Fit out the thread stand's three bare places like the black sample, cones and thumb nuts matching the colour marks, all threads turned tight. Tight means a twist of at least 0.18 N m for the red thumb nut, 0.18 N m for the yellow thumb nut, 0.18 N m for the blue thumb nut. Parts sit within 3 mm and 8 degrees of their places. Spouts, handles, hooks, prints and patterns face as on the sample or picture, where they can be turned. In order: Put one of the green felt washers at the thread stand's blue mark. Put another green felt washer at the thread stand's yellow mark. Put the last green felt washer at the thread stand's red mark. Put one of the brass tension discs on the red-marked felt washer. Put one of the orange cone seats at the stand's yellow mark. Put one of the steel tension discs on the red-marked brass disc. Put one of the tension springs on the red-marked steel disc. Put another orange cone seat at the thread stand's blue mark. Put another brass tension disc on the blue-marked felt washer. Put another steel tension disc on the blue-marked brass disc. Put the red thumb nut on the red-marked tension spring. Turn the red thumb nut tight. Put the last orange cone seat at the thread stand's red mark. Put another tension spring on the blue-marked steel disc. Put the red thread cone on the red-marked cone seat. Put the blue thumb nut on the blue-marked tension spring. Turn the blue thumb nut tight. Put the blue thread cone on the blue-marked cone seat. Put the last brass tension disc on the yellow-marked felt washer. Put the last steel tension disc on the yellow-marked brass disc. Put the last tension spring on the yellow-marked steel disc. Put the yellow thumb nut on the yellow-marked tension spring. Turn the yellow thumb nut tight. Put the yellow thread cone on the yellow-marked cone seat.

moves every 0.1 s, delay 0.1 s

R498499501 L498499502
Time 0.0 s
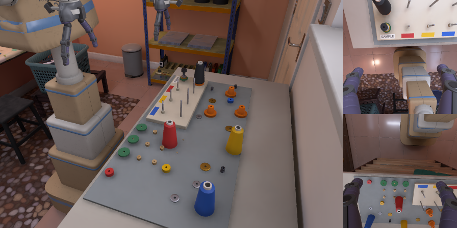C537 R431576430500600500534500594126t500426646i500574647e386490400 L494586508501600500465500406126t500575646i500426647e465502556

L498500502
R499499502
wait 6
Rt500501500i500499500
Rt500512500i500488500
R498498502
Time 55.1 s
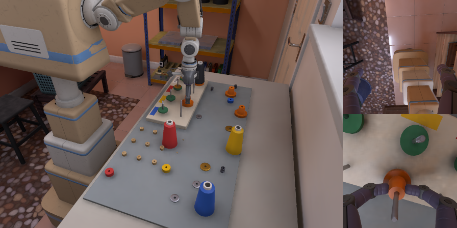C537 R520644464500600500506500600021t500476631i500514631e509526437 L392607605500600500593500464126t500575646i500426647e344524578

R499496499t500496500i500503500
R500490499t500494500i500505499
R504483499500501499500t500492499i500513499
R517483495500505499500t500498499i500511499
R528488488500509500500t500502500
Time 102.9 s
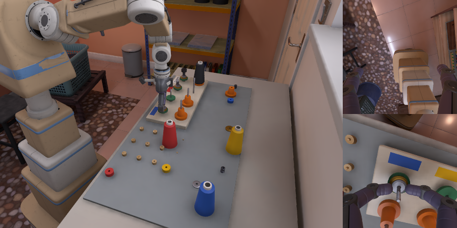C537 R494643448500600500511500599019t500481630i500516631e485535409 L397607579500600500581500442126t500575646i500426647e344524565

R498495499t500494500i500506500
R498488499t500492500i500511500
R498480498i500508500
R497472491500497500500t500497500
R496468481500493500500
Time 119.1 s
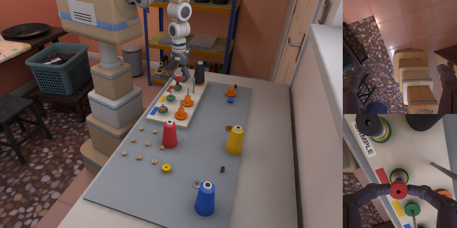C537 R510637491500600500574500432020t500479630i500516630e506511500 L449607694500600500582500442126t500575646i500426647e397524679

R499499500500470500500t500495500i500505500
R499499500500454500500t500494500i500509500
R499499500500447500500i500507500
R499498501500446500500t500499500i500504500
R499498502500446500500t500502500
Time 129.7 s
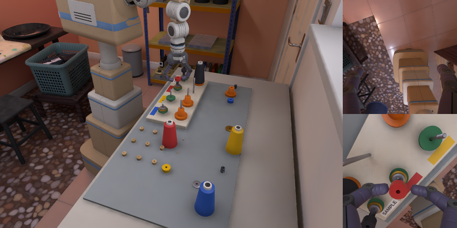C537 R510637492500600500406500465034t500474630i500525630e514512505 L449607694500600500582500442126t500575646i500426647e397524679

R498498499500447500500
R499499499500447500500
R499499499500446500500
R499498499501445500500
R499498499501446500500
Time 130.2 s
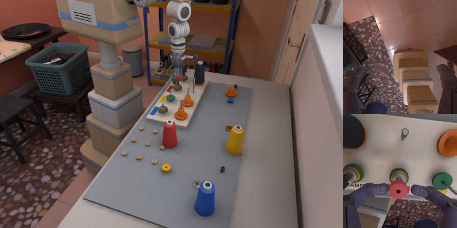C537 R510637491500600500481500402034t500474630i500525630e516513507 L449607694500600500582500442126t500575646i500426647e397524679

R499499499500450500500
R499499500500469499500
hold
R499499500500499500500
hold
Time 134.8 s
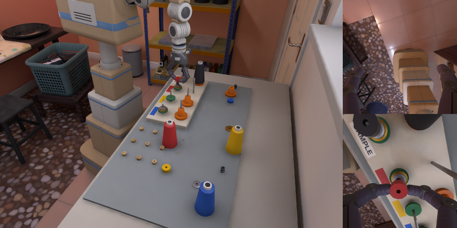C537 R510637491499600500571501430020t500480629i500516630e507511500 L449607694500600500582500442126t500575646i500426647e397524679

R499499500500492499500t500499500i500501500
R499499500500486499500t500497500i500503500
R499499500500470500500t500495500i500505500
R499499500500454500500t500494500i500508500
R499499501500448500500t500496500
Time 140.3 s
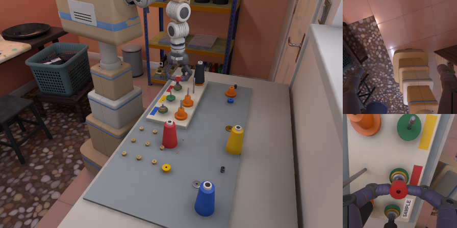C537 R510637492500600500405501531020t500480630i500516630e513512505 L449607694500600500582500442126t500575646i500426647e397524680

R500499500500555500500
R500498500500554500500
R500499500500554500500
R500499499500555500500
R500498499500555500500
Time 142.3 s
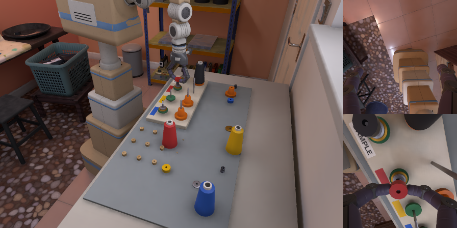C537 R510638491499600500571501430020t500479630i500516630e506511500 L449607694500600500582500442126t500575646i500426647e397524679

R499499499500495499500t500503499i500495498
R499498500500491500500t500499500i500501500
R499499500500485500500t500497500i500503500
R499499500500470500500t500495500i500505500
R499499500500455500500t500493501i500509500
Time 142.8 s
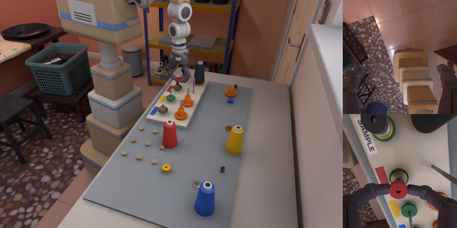C537 R510637491499600500581500441024t500477630i500518631e507511500 L449607694500600500582500442126t500575646i500426647e397524679

R499499501500448500500t500495500i500507500
R499498501501447500500t500500499i500504500
R499498501501445500500t500502500
R498499501500445500500
R498499501500446500500t500501500
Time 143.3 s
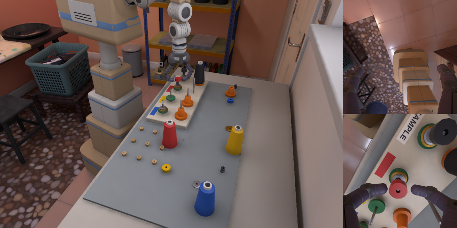C537 R511637492500600500595500531036t500473630i500525631e509512502 L449607694500600500582500442126t500575646i500426647e397524679

R498499501500446500500t500501500
R498499500500447500500
R498499500500446500500
R498498500500445500500
R498498500500446499500
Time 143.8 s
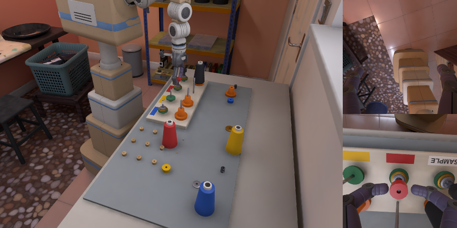C537 R510638492500600499523501597034t500474630i500525631e511512503 L449607694500600500582500442126t500575646i500426647e397524679

R498499500500447499500
R498499500500445500500
R497499499500445500500
R497499499500446500500
R498498499500447500500
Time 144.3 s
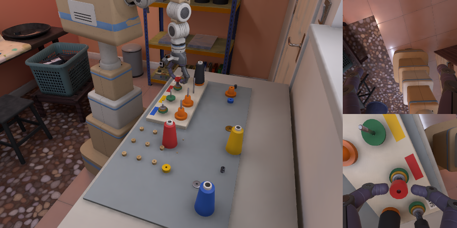C537 R510638492500600500428500570034t500474630i500525631e512512504 L449607694500600500582500442126t500575646i500426647e397524679

R498498499500446500500
R498499499500446500500
R498499499500446500500
R499499499500445500500
R499499499500447500500
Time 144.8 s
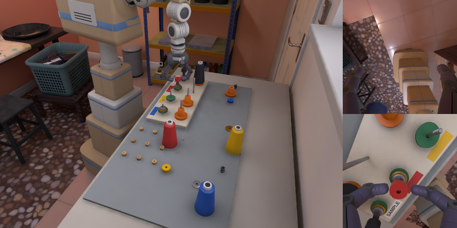C537 R510638492500600500403500474034t500474630i500525631e514513505 L449607694500600500582500442126t500575646i500426647e397524679

R499498499501447500500
R499498499501447500500
R498499499500446499500
R499499499500446499500
R499499499500446500500
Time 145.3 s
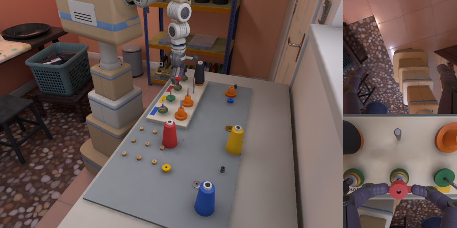C537 R510638491500600500481500402034t500474630i500525631e516514506 L449607694500600500582500442126t500575646i500426647e397524679

R499499499500450500500
R499499500500469500500
R499498500500490500500
hold
hold
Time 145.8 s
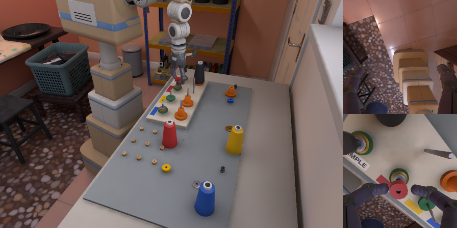C537 R510638491499600500538500408034t500474630i500525631e517514507 L449607694500600500582500442126t500575646i500426647e397524679

Rt500505500i500495500
R499499500500502500500
Ri500495500
R498499499500503500500t500498500i500495500
R498499499500505500500i500495500
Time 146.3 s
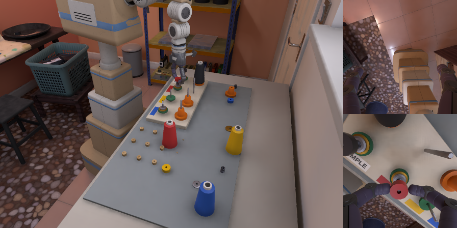C537 R510638491499600500535500406025t500478630i500520631e517514507 L449607695500600500582500442126t500575646i500426647e397524679

R499499499500509500500i500495500
R498499500500525499500i500498500
R498498501500542499500t500505498i500494497
R497498501501550500500t500510496i500488493
R497499501501552500500t500513494i500483489
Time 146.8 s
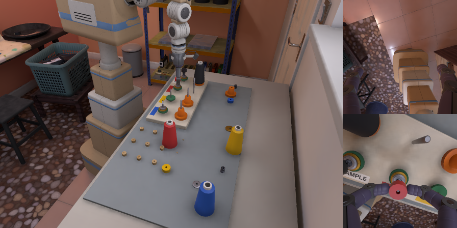C537 R510638491500600501480501402022t500478629i500517631e516514506 L449607694500600500582500442126t500575646i500426647e397524679

R497499501500552500500
R497498501499552500500t500511495i500482490
R498498501500553500500
R498498501500553500500
R498498501500553500500
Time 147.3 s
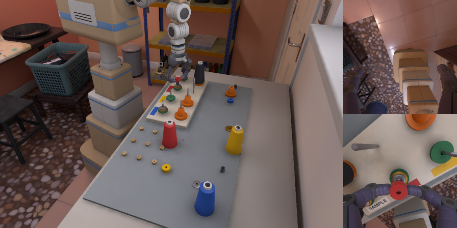C537 R510638492500600500407500463020t500479629i500516630e514513505 L449607694500600500582500442126t500575646i500426647e397524680

R499498501500552500500
R499498501500552500500
R499498501500551500500
R500498501500552500500
R500498501500552500500
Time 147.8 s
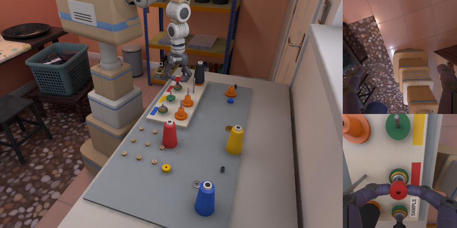C537 R510638492500600500418500557020t500479629i500516630e513513504 L449607694500600500582500442126t500575646i500426647e397524679

R500498501500552500500
R500498500500551500500
R500498500500552500500
R500498500500552500500
R500498499500553500500
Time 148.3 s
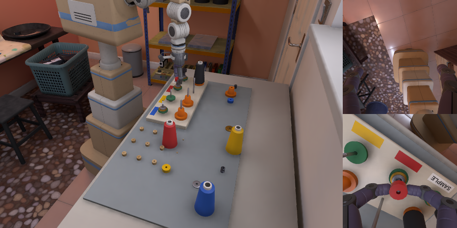C537 R510638492500600500491500600020t500479629i500516630e512512504 L449607694500600500582500442126t500575646i500426647e397524679

R500498499500551500500
R500498499500541500500
R500498499500532500500
R500498499500528500500
R499498499500527500500
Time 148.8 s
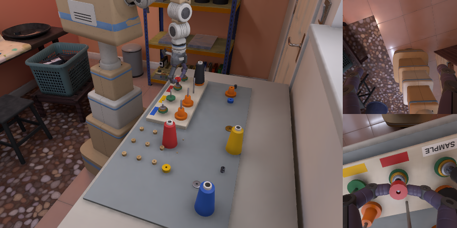C537 R511638492500600500565500576020t500479629i500516630e511512503 L449607694500600500582500442126t500575646i500426647e397524679

R499498498500528500500
R499498498500527500500
R499498498500527500500
R499498498500527500500
R499498498499527500500
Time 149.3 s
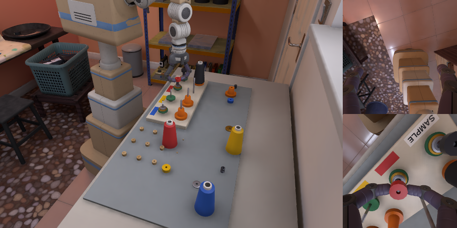C537 R511638492499600500594501534020t500479629i500516630e510512502 L449607694500600500582500442126t500575646i500426647e397524679

R499498498499528500500
R498498498500528500500
R498498498500527499500
R498498498500527500500
R498498499500526500500
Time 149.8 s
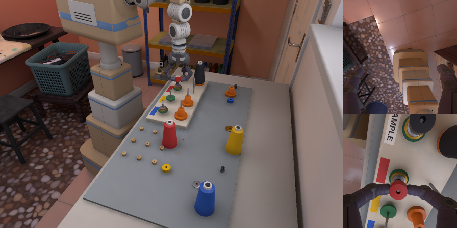C537 R511638492499600500598501478020t500479630i500516630e508512501 L449607694500600500582500442126t500575646i500426647e397524679

R498498499500520500500
R498498499500513500500
R498498499500510500500
R498498499500509500500
R498498499500510500500
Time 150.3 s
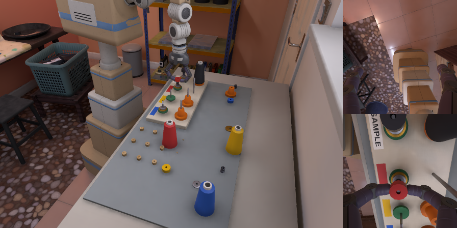C537 R511638491499600500589501455020t500479630i500516630e508512501 L449607694500600500582500442126t500575646i500426647e397524679

R498498499500510500500
R498498499500509500500
R498498499500509499500
R498498499500510499500
R498498499500510500500
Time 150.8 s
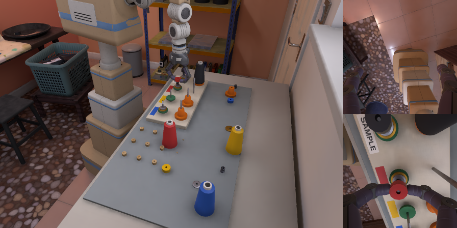C537 R511638491500600500580500441020t500479630i500516630e507512500 L449607694500600500582500442126t500575646i500426647e397524679

R498499500500498500500
hold
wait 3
Rt500508496i500486493
Rt500503499i500495498
R498498499t500499500i500501500
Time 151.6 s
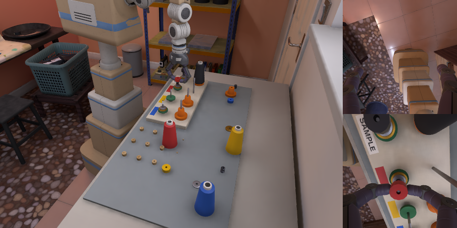C537 R510638491500600500581500441020t500479629i500516630e507512500 L449607694500600500582500442126t500575646i500426647e397524679

Rt500497500i500503500
Rt500495500i500504500
R499499500t500490500i500511500
Rt500494500i500511499
Rt500498500i500507500
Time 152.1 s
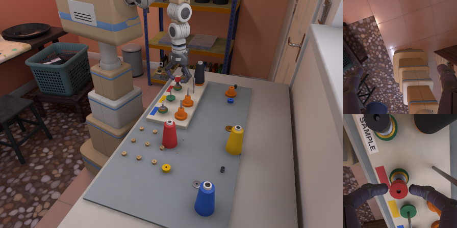C537 R510638491500600500580500440040t500470630i500526631e507512500 L449607694500600500582500442126t500575646i500426647e397524679

Ri500502500
R499498500
R499496500i500499500
R499489500
R502481499500499500500
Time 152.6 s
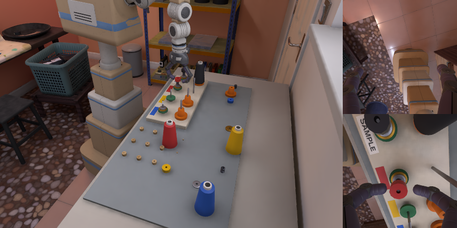C537 R511637491500600500580500441040t500471630i500528631e507511501 L449607694500600500582500442126t500575646i500426647e397524679

R513474499500493500500
R527472499500487499500
R539480498500481499500
R548489497500477500500
R550499497500476500500
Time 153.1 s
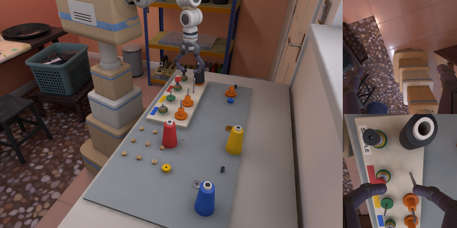C537 R525625491500600500592500461040t500471630i500528631e506503509 L449607695500600500582500442126t500575646i500426647e397524679

R551504498501476500500
R551508498501476499500
R548511498500476499500
R549515498500476499500
R548517498500477499500
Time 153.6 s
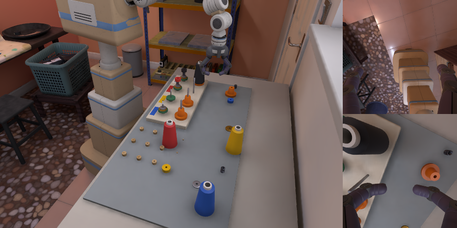C537 R553630489499600501600501506040t500471630i500528631e519514511 L449607694500600500582500442126t500575646i500426647e397524680

R541519498500480499500
R534520498500483498500
R522518498499489498500
R510513499499495499500
R502506500
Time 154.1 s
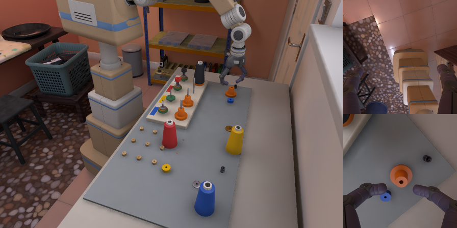C537 R572641489499600500594501535040t500471630i500528631e531531511 L450607694500600500582500442126t500575646i500426647e397524680

hold
R498498500500500499500
hold
R499499499
R499504499
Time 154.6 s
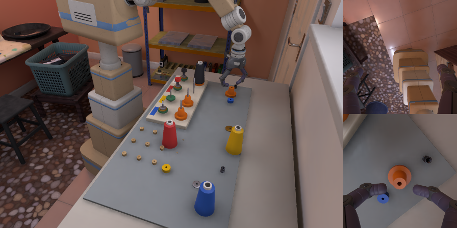C537 R573642489500600500593500536040t500471630i500528631e532533511 L449607694500600500582500442126t500575646i500426647e397524680

R498508500
R498511500
R498512500
R498510500
R498506499
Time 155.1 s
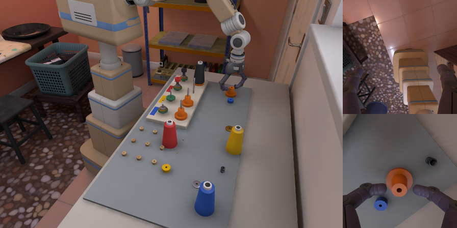C537 R573648489500600500593500536040t500471630i500528631e533537510 L449607694500600500582500442126t500575646i500426647e397524680

hold
hold
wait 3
Rt500505500i500495500
hold
Ri500495500
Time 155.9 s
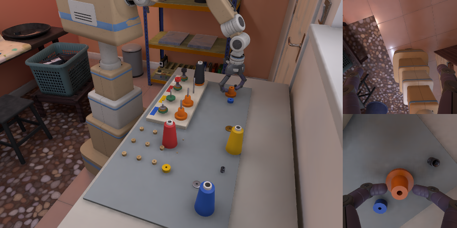C537 R573649489500600500593500536036t500474630i500526631e533539509 L449607694500600500582500442126t500575646i500426647e397524680

Rt500503500i500495500
Ri500495500
Rt500497500i500495500
Ri500495500
Ri500495500
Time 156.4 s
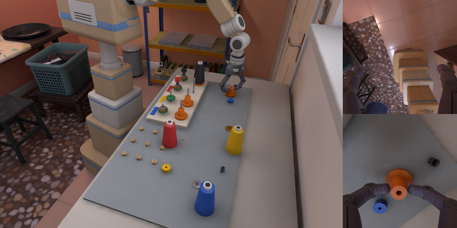C537 R573649489500600500593500536027t500476630i500519631e533539509 L449607694500600500582500442126t500575646i500426647e397524680

Ri500495500
Ri500495500
Ri500495500
Rt500505500i500498499
Rt500507498i500496497
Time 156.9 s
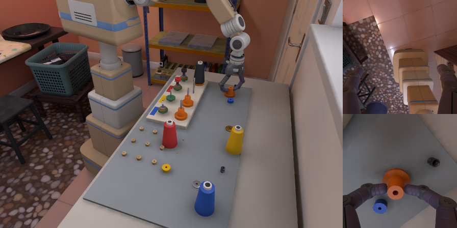C537 R573649489500600500593500536023t500473630i500513631e533539509 L449607694500600500582500442126t500575646i500426647e397524680

R499499500t500509497i500494495
R499497500i500492495e502500504
R498493500t500507498i500490495
R498487500
R497481500
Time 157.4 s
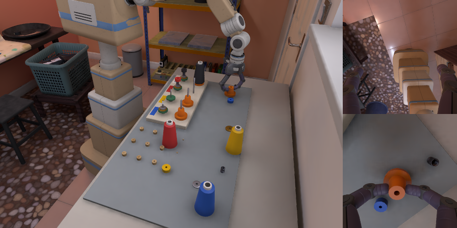C537 R573648489500600500593500536022t500476630i500515631e533538510 L450607694500600500582500442126t500575646i500426647e397524680

R491475499500498500500
R482469498500496500500
R473467498500494500500
R465468497500492500500
R459470496500491500500
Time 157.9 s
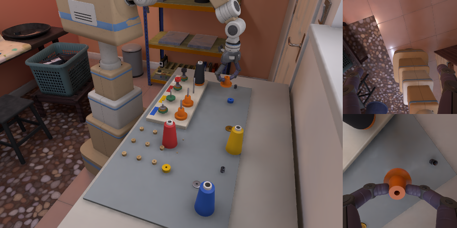C537 R564633488500600500590500543022t500476630i500515631e528524512 L449607694500600500582500442126t500575646i500426647e397524680

R457473496500491500500e483471510
R456477496501491501500
R454481496501490501500
R454486496500490501500
R457492496500491501500
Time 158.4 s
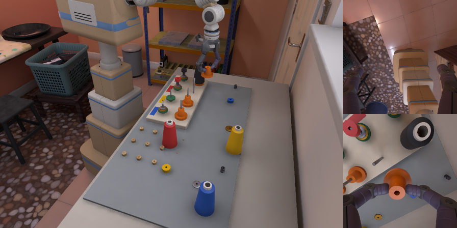C537 R540621486501600500581499558022t500476630i500515631e517507516 L449607694500600500582500442126t500575646i500426647e397524679

R467498497500493501500
R480505498500496501500
R491506499500498500500
R496503499
hold
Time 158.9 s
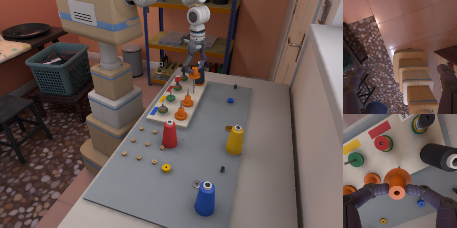C537 R529622485501600500576500565022t500476630i500515631e514505516 L450607694500600500582500442126t500575646i500426647e397524679

hold
hold
R500499501
R500499502
R500500502
